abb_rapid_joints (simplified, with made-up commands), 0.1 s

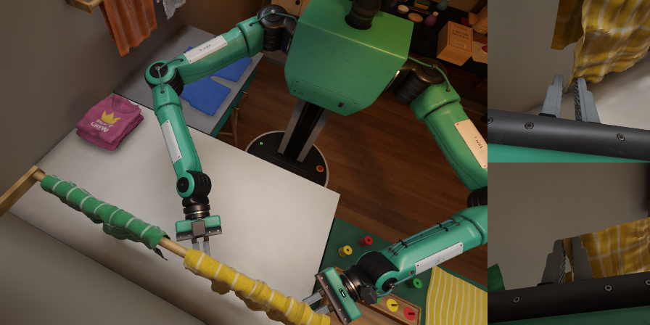R joints 75 38 -83 86 -149 16 -132, 819 -103 991, 79 57 -25, -59 81 0, 10. L joints 83 44 -95 86 45 -6 41, 809 150 994, 75 -61 -26, -63 -78 0, 15. Torso joints 598. Base. Camera 871 -35 1664, -48 -14 -87, -42 90 9
T_ROB_R: MoveAbsJ [74.8,37.9,-83.4,85.8,-148.7,15.6,-131.5], v10, fine, tool0;
T_ROB_R: g_MoveTo 10.2;
T_ROB_L: MoveAbsJ [82.7,43.7,-94.8,86.4,45.4,-6.3,40.7], v10, fine, tool0;
T_ROB_L: g_MoveTo 15.3;
Set_torso [597.6];
Set_base [0.0,0.0,0.0];

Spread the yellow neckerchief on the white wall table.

T_ROB_R: MoveAbsJ [74.9,37.9,-83.5,85.8,-148.7,15.6,-131.6], v10, fine, tool0;
T_ROB_R: g_MoveTo 7.2;
T_ROB_L: MoveAbsJ [82.8,43.7,-94.9,86.3,45.4,-6.3,40.7], v10, fine, tool0;
T_ROB_L: g_MoveTo 11.3;
